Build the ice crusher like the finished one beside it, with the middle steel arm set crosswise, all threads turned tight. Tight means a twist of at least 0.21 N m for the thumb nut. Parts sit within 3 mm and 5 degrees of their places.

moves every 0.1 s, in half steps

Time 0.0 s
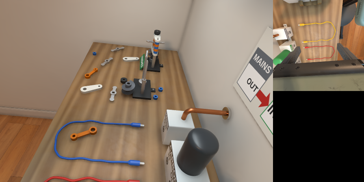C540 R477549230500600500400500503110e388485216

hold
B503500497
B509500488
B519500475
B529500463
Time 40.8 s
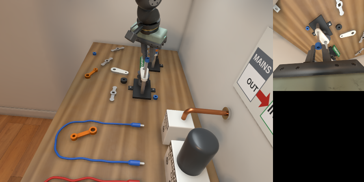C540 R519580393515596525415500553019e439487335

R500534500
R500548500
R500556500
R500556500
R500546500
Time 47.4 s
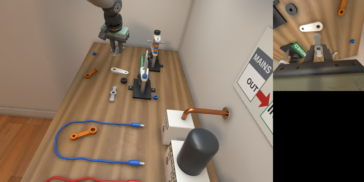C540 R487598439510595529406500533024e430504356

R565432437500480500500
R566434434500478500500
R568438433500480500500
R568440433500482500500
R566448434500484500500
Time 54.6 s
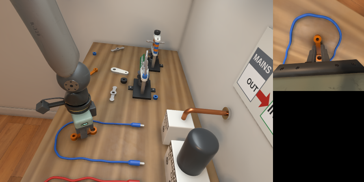C540 R468623336500600500454500589013e436479328

hold
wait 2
R506476506500496500500e480486505
R512452514500492500500
R526438533500484500500
R543434551500476500500
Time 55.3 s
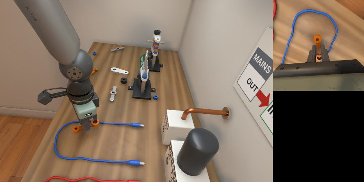C540 R471614340500600500448500585013e430475329

R554432566500468500500
R557432571500464500500
R561436574500462500500
R561440574500460500500
R562442575500458500500
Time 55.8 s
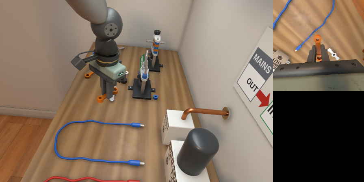C540 R487595360500600500422500563013e428474331

R563442577500458500500
R565444578500458500500
R564448579500458500500
R565450578502460499500
R566452580502464499500
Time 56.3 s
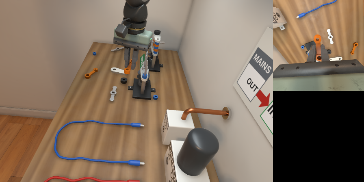C540 R502581379499600499405500530013e436484335

R565460581502468499500
R562470575502472499500
R548488556502480499500
R531506538502488499500
R515508522
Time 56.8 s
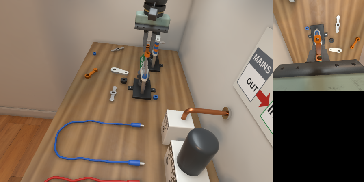C540 R518574398499600500400499504013e448506343

R506504506
hold
R500500500
hold
R500506500
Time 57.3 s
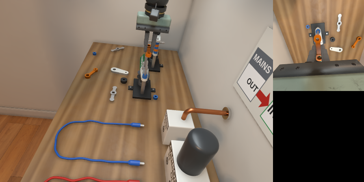C540 R518575399500600500400500504013e448508343

R499514498
R499520498
R500520500
R500520500
R500522500
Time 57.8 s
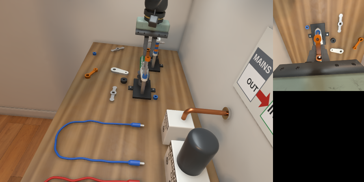C540 R518580399500600500400500504013e448508343

R500524500
R500526500
R500532500
R500540500
R500546500
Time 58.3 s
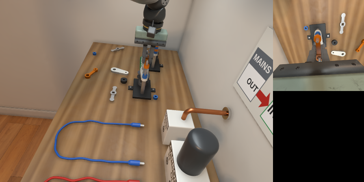C540 R518588399500600500400500504013e449511344

R500544500
R502532499
R502520499501498497500
R499512498
R500504500500500500500
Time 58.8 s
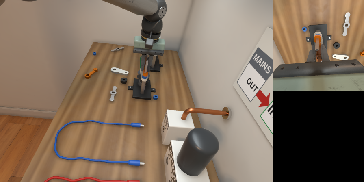C540 R518596399501600500400501503013e449513345

hold
hold
R500502500500500500510
hold
hold
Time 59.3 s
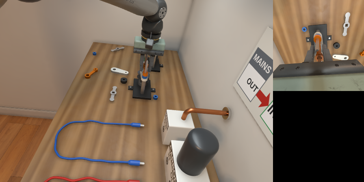C540 R518596399500600500400500503023e450514345

hold
hold
hold
R500472500
R500440500
R500410500
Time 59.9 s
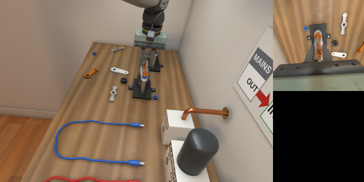C540 R518590399500600500400500503023e449511344

R496402505
R472424532503500501500e474474510
R445460561507500500500
R428494583509500499500
R422516586511500499500
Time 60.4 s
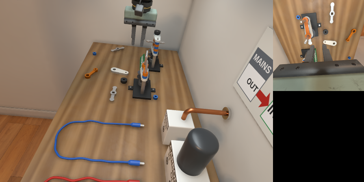C540 R506575413501600506400500503023e442504347

R420528590513500499500
R422534589514500501513
R423538588514500501500
R422540586516500500500
R422542586516500500500
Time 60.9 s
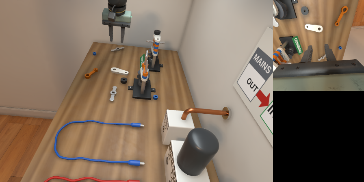C540 R484585437501598520400500504036e432503355

R426544584515500498500
R428550583515500498500
R426552584516500500500
R429556582516500500500
R434560577513500499500
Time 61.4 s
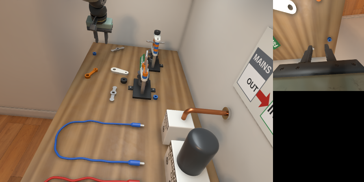C540 R464599460501594533400500504036e424512364

R439564570513500499500
R445570561512500500500
R463562540507500500500
R481550520504500500500
R493526508
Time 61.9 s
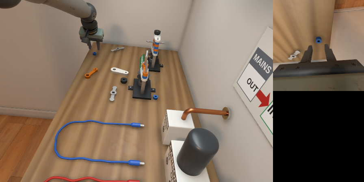C540 R453615471501592540400500504036e419526371

hold
hold
R502500499
R502502499
R500512500502500499500
R499522498
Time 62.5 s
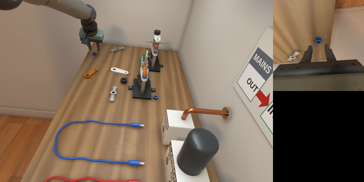C540 R453616471501592540400500504036e419528371

R499526498
R502524499
R500518500
R500510500
hold
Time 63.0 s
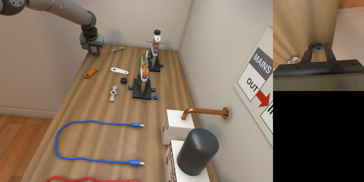C540 R453622471502591541400500504036e419531371

hold
R500500500500500500464
hold
hold
hold
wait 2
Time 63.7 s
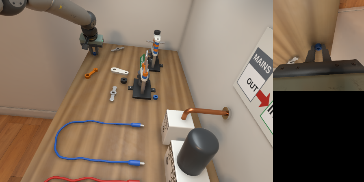C540 R453622471502591541400500504019e419531371

R506478494500498500500
R515454482500496500500
R533440458500492500500
R551442436500490500500
R563442425500488500500
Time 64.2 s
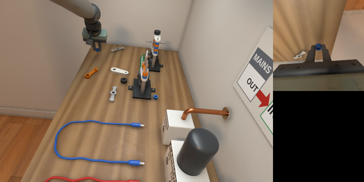C540 R460611463500591541400501498019e425517365

R565444421498484501500e546436444
R566448418498482501500e546446444
R567452416499482503500e547454441
R567454416501482502500e548460438
R567456416500482500500e545468437
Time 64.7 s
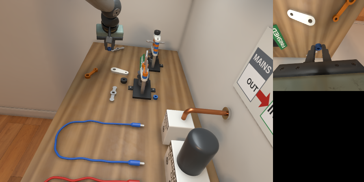C540 R479596440493591540402500482019e438502349

R569456415498482501500
R570456416498482501500
R571458415500482500500
R570460414500482500500
R570462414500482500500
